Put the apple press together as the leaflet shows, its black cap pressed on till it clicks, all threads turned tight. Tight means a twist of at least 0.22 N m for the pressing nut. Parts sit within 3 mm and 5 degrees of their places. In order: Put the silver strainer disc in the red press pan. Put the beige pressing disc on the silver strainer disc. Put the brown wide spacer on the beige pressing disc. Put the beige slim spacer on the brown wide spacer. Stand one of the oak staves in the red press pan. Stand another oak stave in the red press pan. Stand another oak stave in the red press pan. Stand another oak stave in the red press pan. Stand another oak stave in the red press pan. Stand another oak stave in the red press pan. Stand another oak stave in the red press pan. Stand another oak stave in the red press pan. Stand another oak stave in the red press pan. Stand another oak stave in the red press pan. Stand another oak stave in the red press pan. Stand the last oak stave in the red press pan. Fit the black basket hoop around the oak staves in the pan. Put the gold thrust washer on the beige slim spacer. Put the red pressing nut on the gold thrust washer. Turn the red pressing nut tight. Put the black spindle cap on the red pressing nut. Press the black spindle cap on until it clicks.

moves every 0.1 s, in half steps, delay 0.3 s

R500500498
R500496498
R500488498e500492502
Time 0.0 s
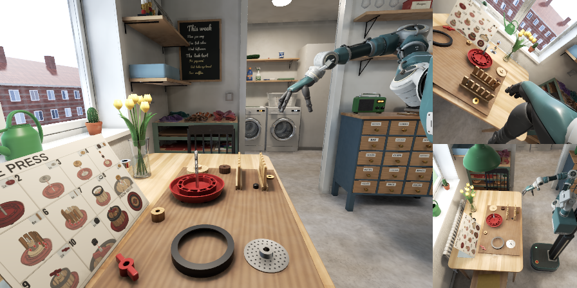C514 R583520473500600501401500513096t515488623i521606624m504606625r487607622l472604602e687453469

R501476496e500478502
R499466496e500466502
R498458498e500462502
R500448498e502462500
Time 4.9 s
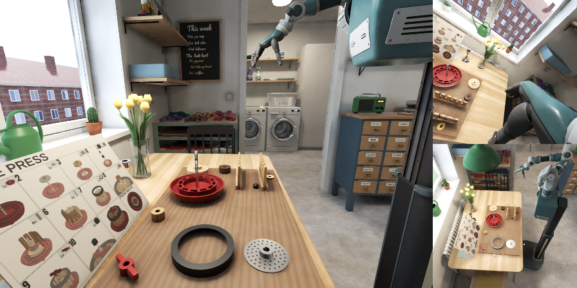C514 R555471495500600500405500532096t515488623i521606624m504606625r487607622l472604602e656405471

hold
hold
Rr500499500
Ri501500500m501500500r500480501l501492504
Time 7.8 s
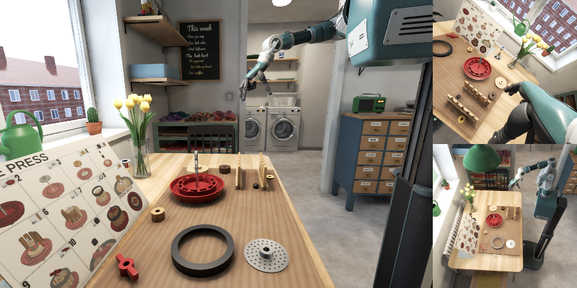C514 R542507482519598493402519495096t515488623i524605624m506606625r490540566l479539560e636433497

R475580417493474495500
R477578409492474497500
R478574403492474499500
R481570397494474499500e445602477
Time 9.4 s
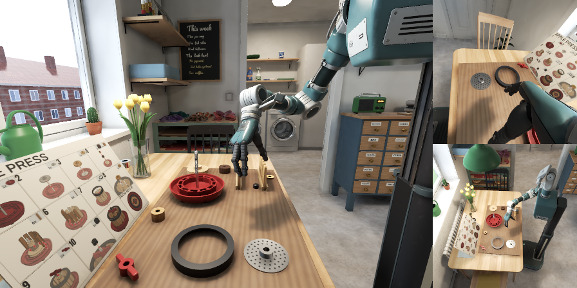C514 R526555393527596490430513429096t515488623i524605624m506606625r490540566l479539560e591518467

R500484413495492505500e485530431
R501480423495492505500e488522435
R501480431495494505500e491518442
R502482440495496505500e492514448
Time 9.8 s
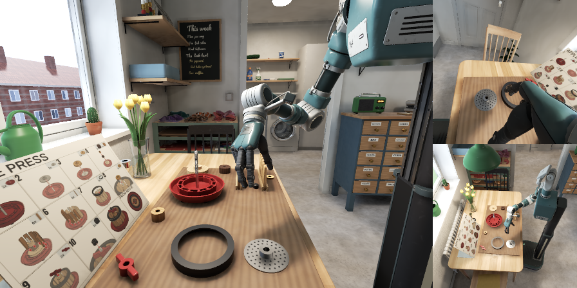C514 R526553373525596488436507423096t515488623i524605624m506606625r490540566l479539560e587526450

R500484449495496503500e493512454
R501484460497496504500e494508463
R501488468e495506471
R502490476498498502500e497504479
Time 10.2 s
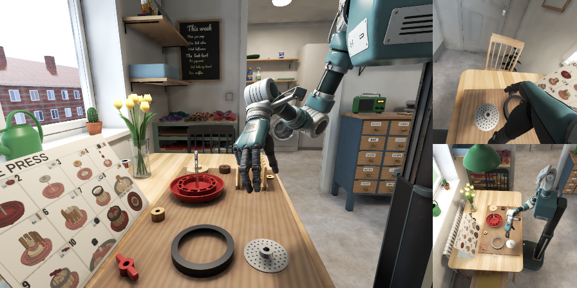C514 R526549360522596485439502421096t515488623i524605624m506606625r490540566l479539560e585529439

R503494484
hold
hold
hold
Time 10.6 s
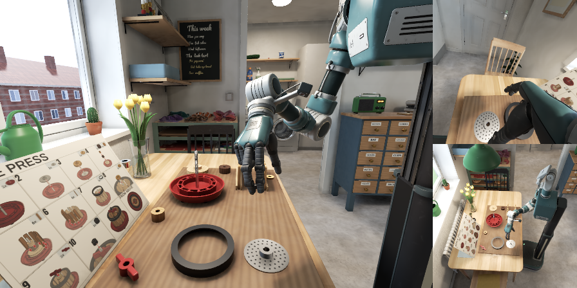C514 R526547355521596484440500420096t515488623i524605624m506606625r490540566l479539560e584530434

hold
hold
R503500496
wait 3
R503500496502514502500t500505501i500492501m500495500
R505504497502528502500t500510501i500486501m500489500
R507520495500526500500t500511501i500486501m500488500
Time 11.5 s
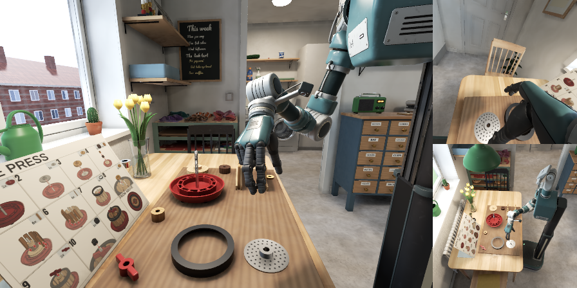C514 R526547354521596484440500420096t515488623i524605624m506606625r490540566l479539560e584530434

R505540497500518500500t500513500i500489500m500488500
R500570498t500512500i500489500m500488500
R500592498t500513500i500489500m500488500
R500604498t500514500i500489500m500488500
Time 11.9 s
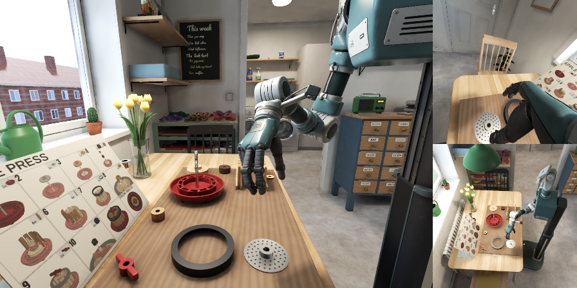C514 R527550354518597481428500430080t515498624i524591626m506595625r490540566l479539560e590532432

R500602498i500495500m501489500
R500590498t500503500i500496500m501495500
R502570498t500502500m500496500
R503540496t500502500i500496500
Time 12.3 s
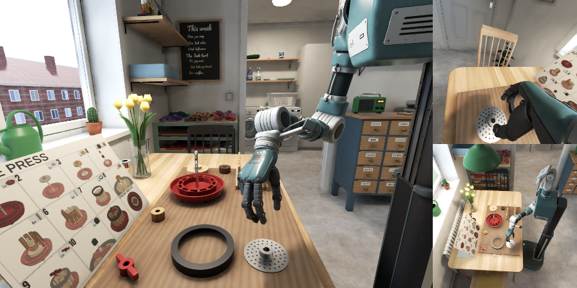C514 R527572354518597481427500431048t515516624i524577626m506579625r490540566l479539560e597533433

R500516498t500511499i499493499m500494499r500500498l500501498
R500502498t500501500i500499500m500499500r499500500l500501500
Rt500499500i500502500m500501500r500500501
Rr500500501l500500501
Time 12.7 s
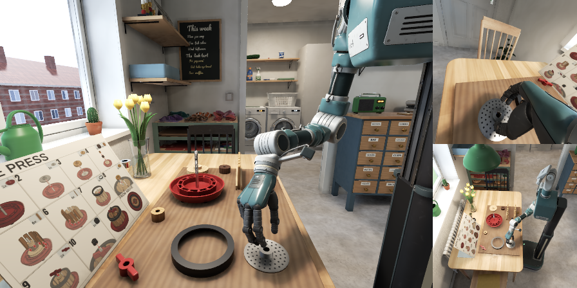C514 R527582354517597481427500431040t515519624i524573626m506575625r490540566l479539559e597533432

hold
hold
R500520498
R500538498
R501542496500502500500
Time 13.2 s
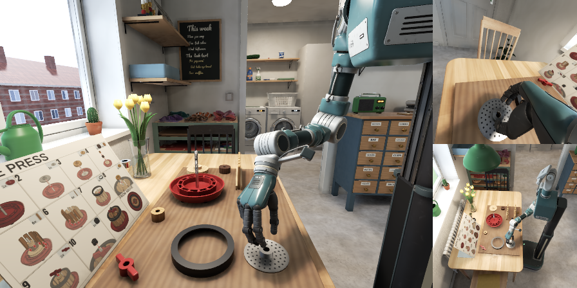C514 R527582354517597481427500431042t515518624i524575626m506575625r490540566l478540560e598533432

R501536496
R502522498
hold
hold
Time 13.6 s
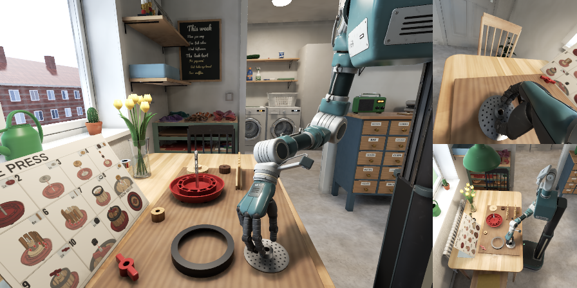C514 R527588354517597481427500432042t515518624i524575626m506575625r490540566l478540560e597533432

Rt500503500i500497500m500498501
Rt500506500i500495500m500496501
Ri500495500
R502504498t500504500i500495500m500495500
Rt500504500i500495500m500495500
